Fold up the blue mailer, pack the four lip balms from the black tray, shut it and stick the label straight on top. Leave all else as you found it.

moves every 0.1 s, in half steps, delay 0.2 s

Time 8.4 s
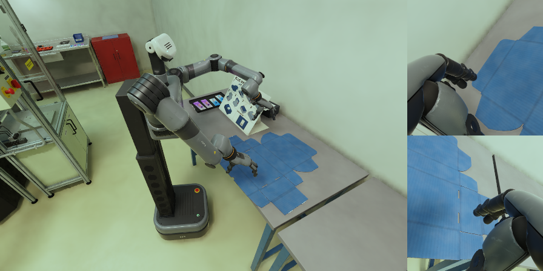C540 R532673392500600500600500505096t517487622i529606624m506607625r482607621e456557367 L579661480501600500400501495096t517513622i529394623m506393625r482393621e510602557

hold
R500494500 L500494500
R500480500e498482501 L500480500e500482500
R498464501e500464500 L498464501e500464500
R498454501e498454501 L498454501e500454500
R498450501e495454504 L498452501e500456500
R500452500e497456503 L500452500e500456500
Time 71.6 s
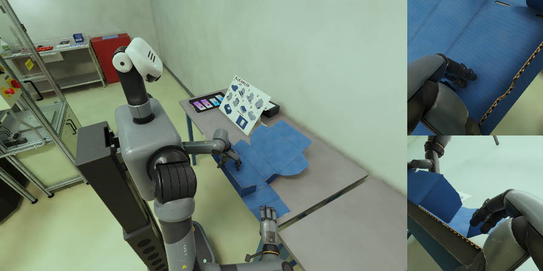C540 R556711355515553583509415552060t517508623i527585625m506585625r484585621e475663289 L522703424471596496405471487096t517509622i529394623m506393624r482393621e427671439

R505466505500496500500 Lm500495500
R510428507500490500500
R512416511500486500500
R511418516500484500500e521480471
R507420525498480501500t500501500
R500426537498476501500
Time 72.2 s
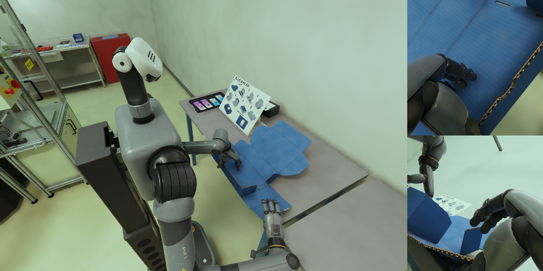C540 R557697357508553584505415553061t517508623i527585625m506585625r484585621e475661285 L522703424471596496405471487096t517509622i529394623m506393625r482393621e427671439

R497430547496474501500
R494432554496474501500
R491442563496476499500t500503500e548490499 Lm500495499
R487452570496478499500e549492505
R483462573496480499500 Lt499498500
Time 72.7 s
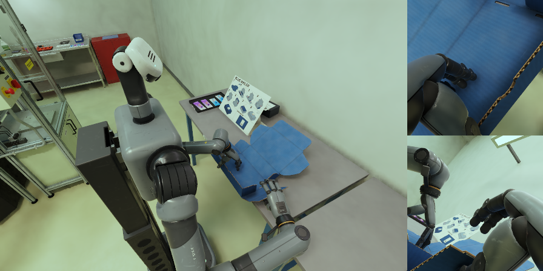C540 R555676368489556582492417556062t517507623i527585625m506585625r484585621e485657281 L522703424471596497405471487096t518509622i529394623m506393625r482393621e427671439

R480470576496480499500t499503501
R477480581493482498500
R475490582493486498500
R472508579491492496500
R469524575486498494500e522502519
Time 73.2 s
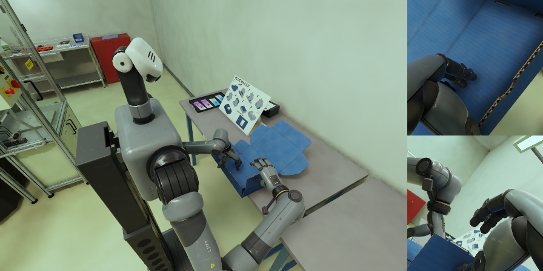C540 R548668389475561575480421558060t517509624i527585625m506585625r484585621e498656285 L522703424471596496405471487096t517508622i529394623m506393624r482393621e427671439

R473544566481500493500t500502499e522498512
R477560557477500492500
R483572542472502489500
R491568527472502489500 Lt500499501
R502516506495500497500
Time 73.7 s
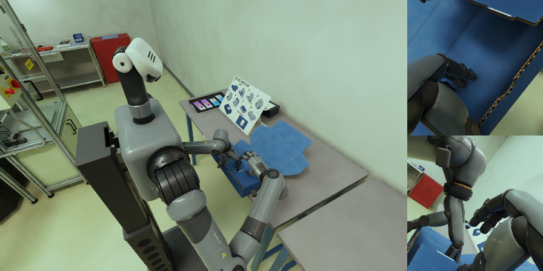C540 R540679406477575562474434571058t516510623i527585625m506585625r484585621e505656291 L522703424471596497405471487096t517509622i529394623m506393624r482393621e427671439

R510458485519502507500t500498500 Lt500498501m500496500
R521434463527504509500t500497500
R530436446525508507500
R539458431514514506500t500497500
R544482419505522503500 Lt500498500
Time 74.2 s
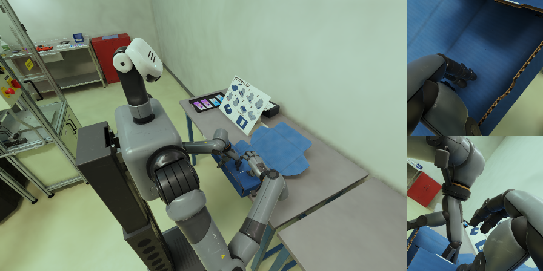C540 R542674402478572566476430568058t517510623i527585625m506585625r484585621e504656289 L522703424471596496405471487096t517510622i529394623m506393624r482393621e427671439

R546502414500524500500e457480452
R544516415496524501500
R545528418496522501500 Lt499498501
R541532426496518499500
R527522455498512501500
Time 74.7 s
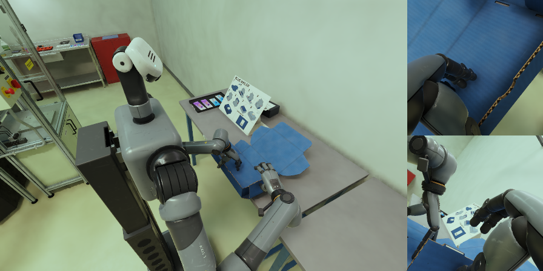C540 R553672380491570571492428569060t517508623i527585625m506585625r484585621e493652278 L522703424471596496405471487096t518509622i529394623m506393625r482393621e427671439

hold
hold
Lt500497500
hold
hold
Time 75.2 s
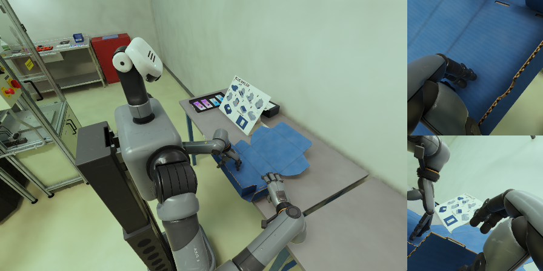C540 R558676372497570571497429570060t517508623i527585625m506585625r484585621e488652276 L522703424471596496405471487096t517510622i529394623m506393625r482393621e427671439

Lt499498501
hold
hold
Lt500497501
hold
hold
Lt500498500
hold
hold
Lt499498501
Lm500496500
hold
hold
Lt500497500m500497499
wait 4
Lm500497500
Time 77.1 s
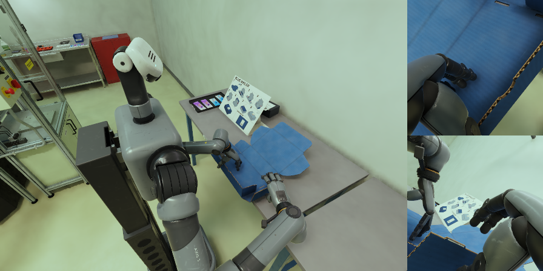C540 R558676372496570571497429570060t517508623i527585625m506585625r484585621e488652276 L522704424471596496405471487096t518509622i529394623m506393624r482393621e427671439

hold
R510498497498504509500i500501500m500501500r500501500 Lm500497501
R522496490496510524500m500499500r500500499
R529494485497512532500t500498500i500502500m500502500r500502500
R532494487497514534500t500500501i500501500m500500501r500500501e520482488 Lt499499500
R532494487497514534500t500497500i500503500m500503500r500503500
R531494485495514535500t501500500i500501500m500501500r500500499
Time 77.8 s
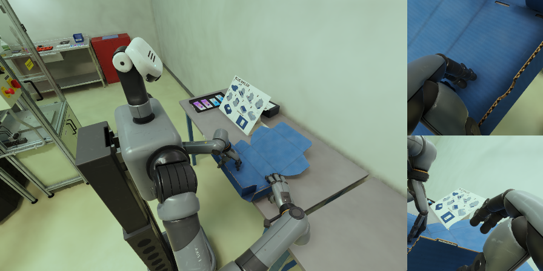C540 R561675370490571570511431571061t517508623i527586625m506586625r484586621e490650275 L522703424471596496405471487096t518509622i529394623m506393625r482393621e427671439

R531492485495514533500t500497500i500503500m500503500r500503500 Lm500496500
R529494485497514532500t500499500i500501500m500501500r500501500
R529494485497514534500t500497500i500503500m500503500r500503500
R529494485497514534500t500499500i500501500m500501500r500501500
R531496485497514534500t500497500i500503500m500503500r500503500
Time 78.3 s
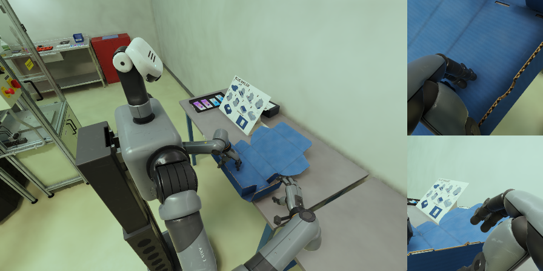C540 R568673365477567570542442570067t517505624i527589625m506589625r484589621e495645272 L522703424471596497405471487096t517508622i529394623m506393625r482393621e427671439

R529496485495514535500t500499500i500501500m500501500r500501500
R531496493495514535500t500497500i500502500m500503500r500503500e522472490
R533498505497514532500t500499500i500501500m500501500r500501500
R533500515497514532500t500498500i500502500m500502500r500502500
R534502524495514535500i500501500 Lm500496499
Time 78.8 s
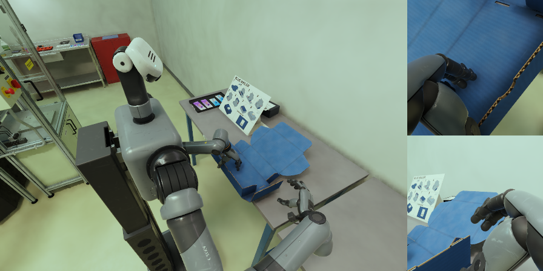C540 R575670361465560572567462564072t517503624i528591625m506591625r483591621e500639269 L522703424471596497405471487096t517508622i529394623m506393625r482393621e427671439

R535502528495516535500t500498500i500502500m500502500r500502500
R533504528497514532500t500499500i500501500m500501500r500501500
R533504528497514532500t500499500i500501500m500501500r500501500
R533502528495514533500 Lm500496500
R534502526495514533500t500499500i500501500m500501500r500501500
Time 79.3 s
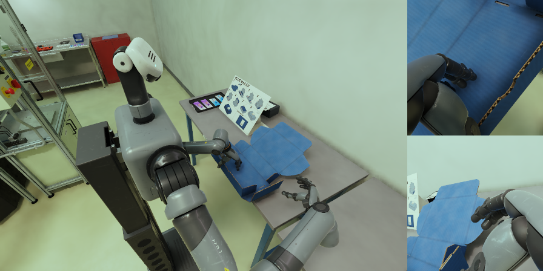C540 R584670367457549576583489555077t516500624i528594625m506594625r483594621e510635272 L522703424471596497405471487096t517508622i529394623m506393624r482393621e427671439

R534504526497516534500e535480515
R533504528497516534500t500499500i500501500m500501500r500501500
R533502528495514533500
R532504526495514533500t500499500i500501500m500501500r500502500
R532504526495514535500r500501500
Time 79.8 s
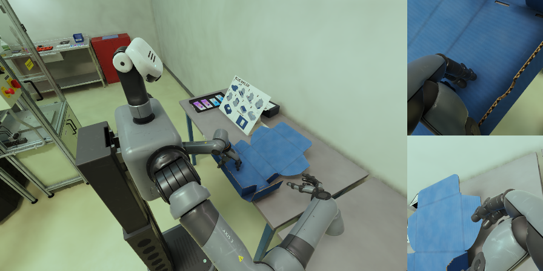C540 R592670374453536581588519543079t516499623i528594625m506595625r483595621e520631277 L522703424471596497405471487096t517508622i529394623m506393624r482393621e427671439

R531504529495514535500t501499500i500501500m500502500r500501500
R533504528495514533500m500501500
R533504528497516532500t500499500i500501500m500501500r500501500
R532502526497516532500
R530508527497514532500t500499500i500501500m500501500r500501500
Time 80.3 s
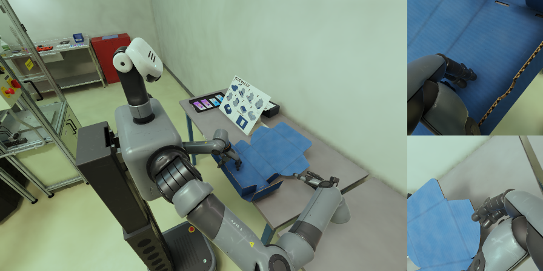C540 R601670381454524586582549530082t517498623i528596625m506596625r483596621e528629284 L522703424471596497405471487096t517508622i529394623m506393624r482393621e427671439

R529516529496512530500r500501500
R528542534495508520500
R526572540498504507500 Lm500496501
R513568544
R493534548
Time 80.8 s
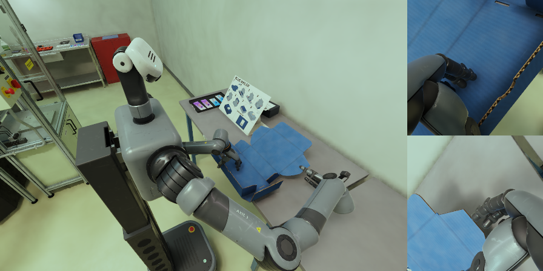C540 R609674389459514590568570520084t517496623i528597625m506597625r483597621e535629295 L522703424471596497405471487096t517508622i529394623m506393624r482393621e427671439

R482508547e503500510
R480500547e504496505 Lm500495499
R487500535 Lm500495499
hold
R503502503
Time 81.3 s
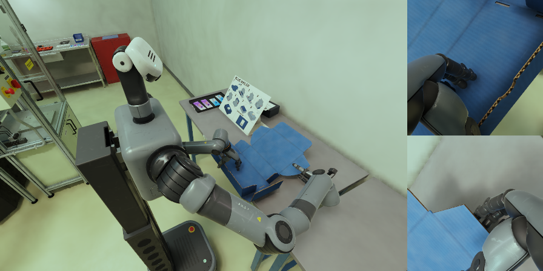C540 R607682401460514590568570520084t517496623i528597625m506597625r483597621e537633304 L522703424472596497405471487096t517508622i529394623m506393625r482393621e427671439

hold
Lm500495499
hold
R496500501502498499500t500496500i500504500m500504500r500504500
R480492495510492493500t500495500i500505500m500505500r500505500
R468484490518488484500t500497500i500503500m500503500r500503500
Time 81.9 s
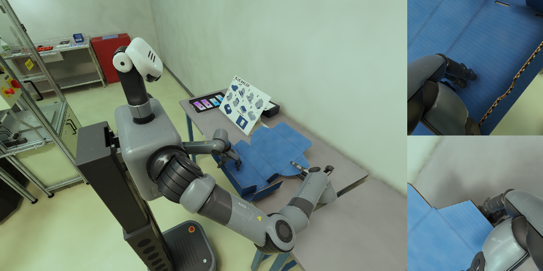C540 R606682403460514590568570520085t517496623i528597625m506597625r483597621e537634305 L522703424471596497405471487096t517509622i529394623m506393624r482393621e427671439

R464484483522484481500t500496499i500504499m500505500r500505500 Lt500500501
R465486481524482481500
R469490480524480481500t500496499i500504499m500505500r500505500
R476490480521478479500
R479490479519478478500 Lm500496500
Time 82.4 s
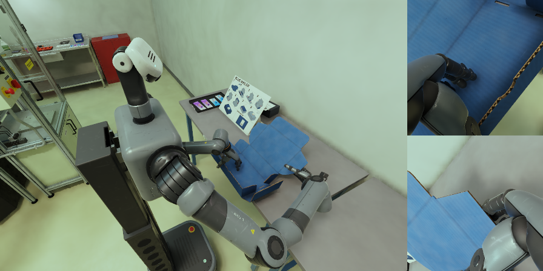C540 R596678399449505586574553540096t517489623i529605624m506605625r482605621e531639299 L522703424471596497405471487096t517512622i529394623m506393624r482393621e427671439

R481490478517476479500
R483490478517476479500
R483490478517476479500
R483492478514474477500 Lt499497500
R484494480512474476500i500502499 Lm500496500
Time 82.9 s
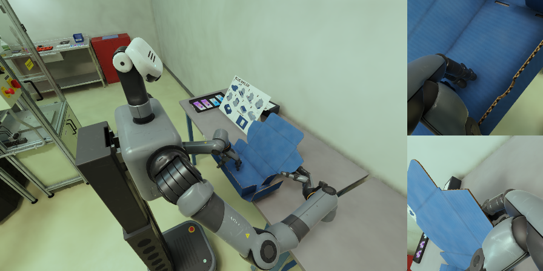C540 R589674392433505574572528564096t517488622i529605624m506607625r482607621e527644300 L522703424471596496405471487096t518511622i529394623m506393624r482393621e427671439

R482498482507476475500
R481502483505476474500 Lt499498501
R481502483505476474500
R481508485505480474500i500504499
R481524491511492472500e489506491
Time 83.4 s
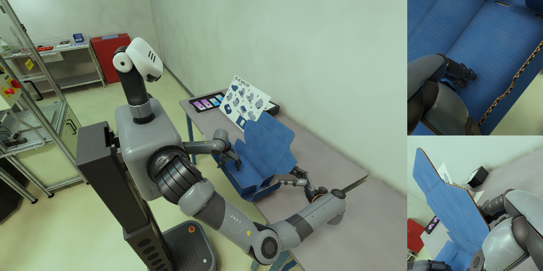C540 R583673386420518557559506581096t517488622i529604624m506607625r482607621e529644303 L522703424471596497405471487096t517510622i529394623m506393625r482393621e427671439

R482538497517502470500 Lt500497500
R483546499519508472500 Lt500498500
R480538504516512477500
R480514516510522493500i500498501 Lt500498501
R480490531505530509500
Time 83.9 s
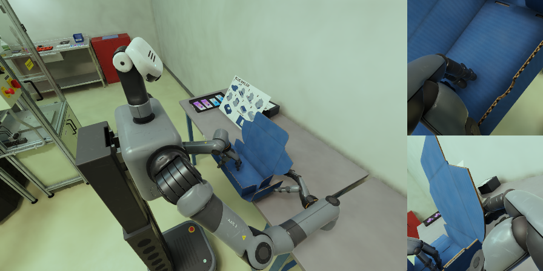C540 R578682384426532559556480581096t517488622i529609622m506607625r482607621e525647302 L522703424471596496405471487096t517509622i529394623m506393625r482393621e427671439

R479484535504534513500i500498501
R479488535504534513500i500498501
R481494537504536513500t501499500i500498501e451512466
R486498537503536512500 Lt500498500
R490502532501536510500
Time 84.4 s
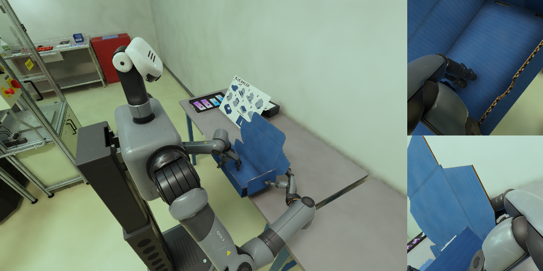C540 R572680392444524579577481560096t517487622i529607623m506607625r482607621e510654292 L522703424471596497405471487096t517510622i529394623m506393625r482393621e427671439

R496508528500536508500
R501510527500538506500
R503514526497538505500t500502501
R505520526494536502500
R504526528491532498500
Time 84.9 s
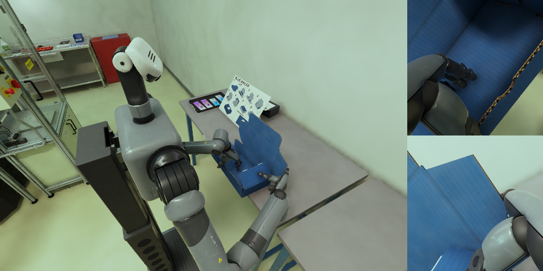C540 R572681400473521594594487530096t518486621i529605624m506607625r482607621e501655286 L522703424471596497405471487096t517509622i529394623m506393625r482393621e427671439

R510530526487530491500i500501500e578444497 L501516502497502505500
R514530519484524488500t498501500e561460510 Lm500498500
R508520512488514493500e532482510
Re514494504 Lm500498500
L498516501t498499500m500499500
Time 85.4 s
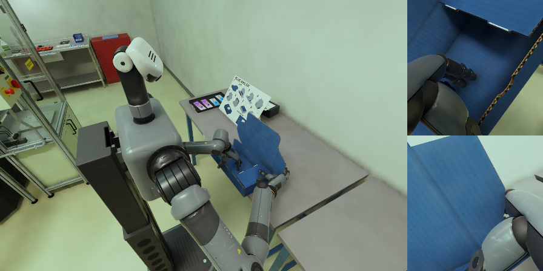C540 R576687404500531595598483506096t519487622i529606624m506607625r482607621e514644283 L522703424472596497405471486096t518509622i529394623m506391624r482393621e427671439

Rt497501501
hold
Rt496501500 Lt498499500m500500501
Rt496501500 Lm500501501
hold
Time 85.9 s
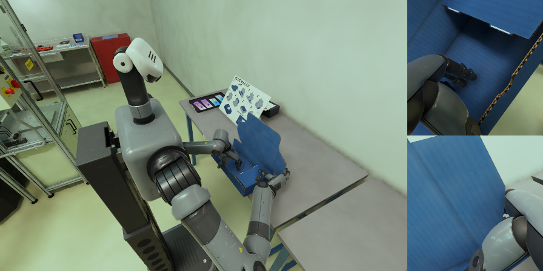C540 R576687404501532595598483505096t518487622i529606623m506607625r482607621e516643284 L522703424472596497405471486096t518509622i529394623m506391624r482393621e427671439

Lt498499500
Lm500502501
hold
Lt497499500m500503501
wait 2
Lm500503502
hold
Lm500504502
Lt499499500
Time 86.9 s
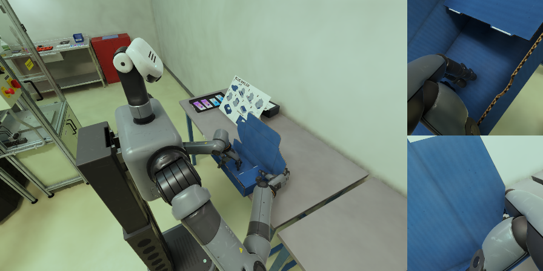C540 R576687404501532595598483505096t517487622i529606623m506607625r482607621e516643284 L522703424472596497405471486096t517508622i529394623m506392624r482393621e427671439

hold
Ri500500499 Lm500504501
hold
Ri500501499
Rt498500500i500499500 Lm500504501
Ri500497501
Ri500495502
Ri499495502 Lm500504501
Ri499494502
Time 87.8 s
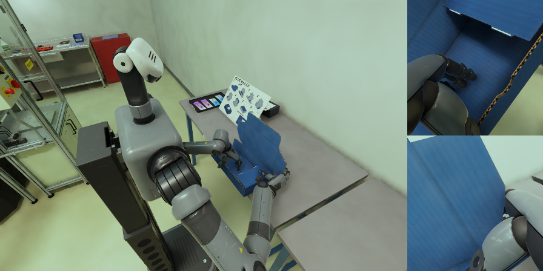C540 R576688404501532595598483505096t517487622i529605623m506607625r482607621e516643284 L522703424472596497405472487096t517508622i529394623m506392624r482393621e427671439

Ri499495502
Ri499495502 Lt499500500
Ri500497501 Lm500504501
Ri500499500
Ri500501499
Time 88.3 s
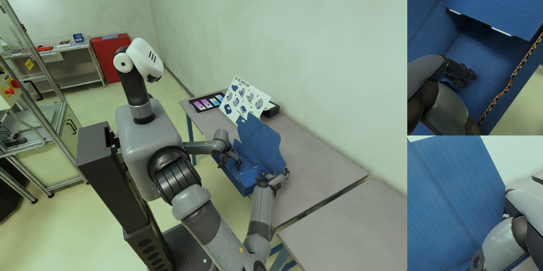C540 R576688404501532595598483505096t517487622i528597626m506607625r482607621e516643284 L522703424472596497405472487096t517508622i529394623m506393624r482393621e427671439

Ri501506498
Ri501510497
Ri501512497 Lt500499501
Ri501512496
Ri501510496
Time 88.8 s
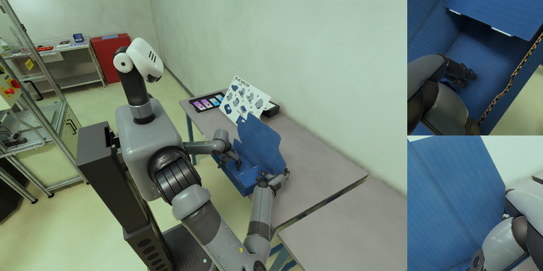C540 R576688404501532595598483505096t517487622i528595627m506607625r482607621e516643284 L522704424472596497405471487096t517509622i529394623m506393624r482393621e427671439

Ri501508497 Lm500505502
Ri501507497 Lt499497500
Rt499501500i501506497
hold
hold
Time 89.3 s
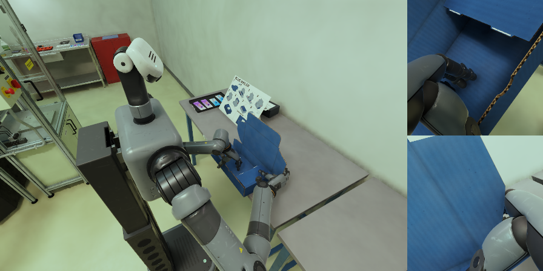C540 R576688404501532595598483505096t517487622i529607623m506607625r482607621e516643284 L522703424472596497405471487096t518510622i529394623m506393625r482393621e427671439

Lm500504501
hold
Ri500503498
hold
Rt499502500
Lt498499500
Rt499503500
hold
Rt499503501 L494514502499500502500t498497501i500502501m500507501r500503500
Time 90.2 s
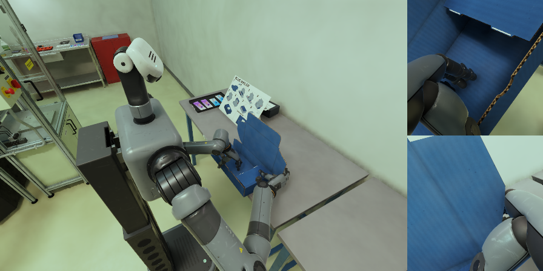C540 R576688404501532595598483505096t517488622i529606623m506607625r482607621e516643284 L522703424472596497405472487096t518508622i529394623m506393625r482393621e427671439

Rt499503501 L482504497499498490500t498498501r500502500
Rt499504502 L474492495502494477500t499496502i500503501m500508501r500503500
R499500502t498503501 L483480492506488469500t500499501m500500499r500502500
Rt498502500 L495476489508486469500t501500501i500502500m500500499r500504500
R501500498 L502476487508486471500t501502501i500501500m500498499
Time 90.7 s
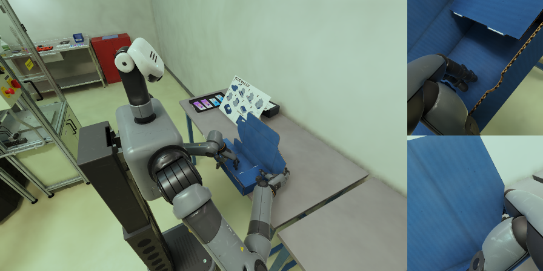C540 R576688405501532595598483505096t518492623i529606623m506607625r482607621e516643284 L519702423484599497403484483090t516506623i529398625m506401626r482396621e419671438

Rt498500499i500503499 L507476488508484471500t501499501i500501500m500502500
L506476486508484469500t500495501i500497499m500501500r500503500
L508476477508484469500t500486502i500501500m500503500r500505500
Rt497501500 L515476452510484470500t500497500i500499499m500505500
Rt497500500 L526476430513486471500t500497499i500502498m500508500r501507500e512504463
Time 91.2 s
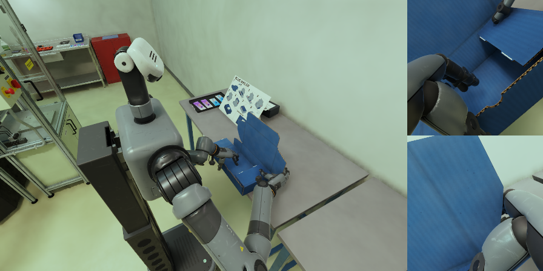C540 R576688404501532595598483505096t518492622i529608623m506607625r482607621e516643284 L521695420514599505406515468085t517504624i528403626m506401625r483401621e407670433

R500502500i500499501 L535478417510488476500t500497499i500503498m500505500r500504500e545510491
L539484418508488483500t500497499i500503498m500505500r501507500e573514506
L540496430502490493500i499506499m500505500e573512487
Ri500499501 L539506447498494501500t500498500i500503500m500505500r500505500
Rt497501500 L532520474496498507500t500496500i500503500m500505500r500504500
